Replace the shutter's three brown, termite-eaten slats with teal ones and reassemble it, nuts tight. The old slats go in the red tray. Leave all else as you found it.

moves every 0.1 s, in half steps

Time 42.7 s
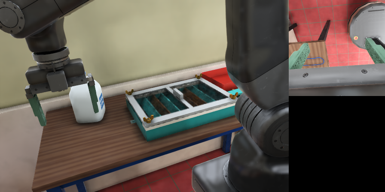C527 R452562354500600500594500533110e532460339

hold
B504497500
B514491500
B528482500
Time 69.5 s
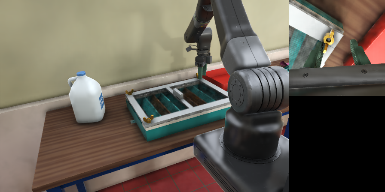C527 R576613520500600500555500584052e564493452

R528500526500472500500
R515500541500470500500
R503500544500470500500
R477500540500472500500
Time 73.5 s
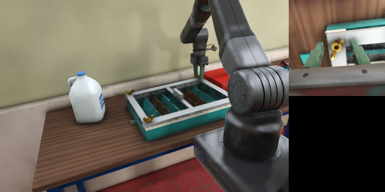C527 R570614519500600500530500405041e561492452

hold
R500500500500500500470
R500500498
hold
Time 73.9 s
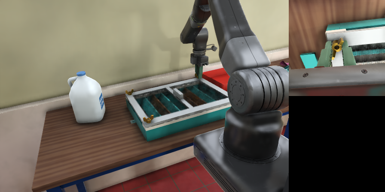C527 R570614520500600500530500405018e561492452

hold
hold
R500500498500454500500
R500498498500408500500
R500498498500392500500
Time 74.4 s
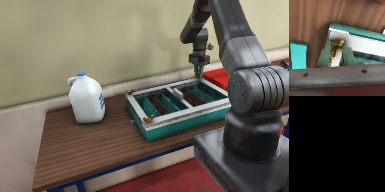C527 R570614519500600500568500427018e561492452

R500498498500390500500
R500496498500390500500
R500498498500392500500
R500498500500392500500
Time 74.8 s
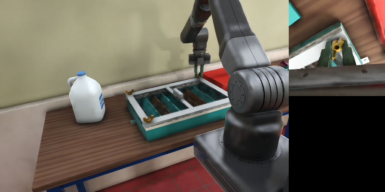C527 R570613519500600500600500501018e561492451

R500498500500398500500
R500498498500436500500
R500500498500478500500
hold
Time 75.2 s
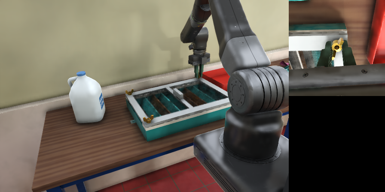C527 R570613519500600500592500539018e561492451

hold
R500492498
R498484500500502500500
R495478514500510500500
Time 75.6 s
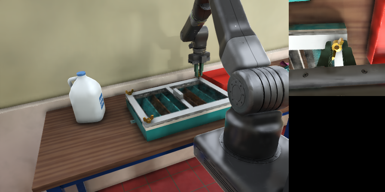C527 R569611520500600500593500537018e561491451

R492478531500522500500
R485486563500534500500
R480498587500540500500
R480518585500542500500
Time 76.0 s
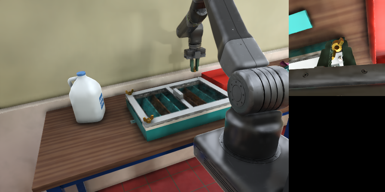C527 R566609535500600499599500512018e560498456

R483538565502544500500
R491568535502546500500
R497592512502546500500
R500588500502538500500
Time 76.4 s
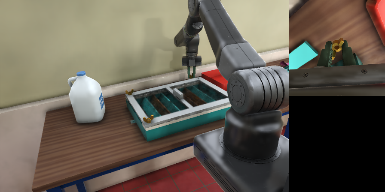C527 R564625542500600500598500478018e558512465

R498568498500528500500
R498544498500514500500
R500528498
R500512498
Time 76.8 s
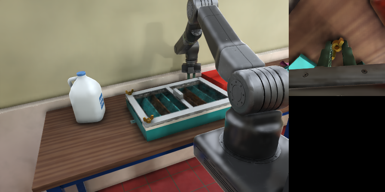C527 R564634542500600499595500469018e558519469

hold
R500500498
hold
R500500498500502500534
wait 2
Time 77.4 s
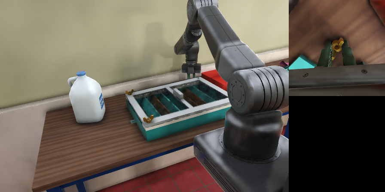C527 R564634542500600499595500468018e558519469

hold
hold
hold
hold
hold
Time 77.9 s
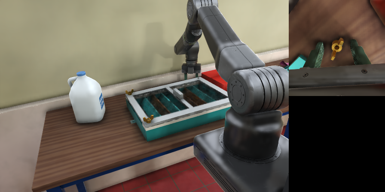C527 R564634542500600499595500468052e558519469

R500474498
R500444498
R500410498502510500500
R498392496500520500500
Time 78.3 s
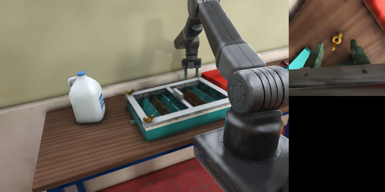C527 R564623542500600500594500465052e558512465

R485396489500524500500
R464420477500526500500
R433454457500528500500
R410482441500528500500
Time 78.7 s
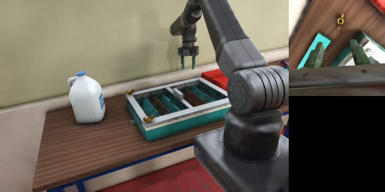C527 R556605537500600500585500447052e555500457

R395496434500526500500
R393500434500526500500
R393500432498526500500
R393500432498526502500
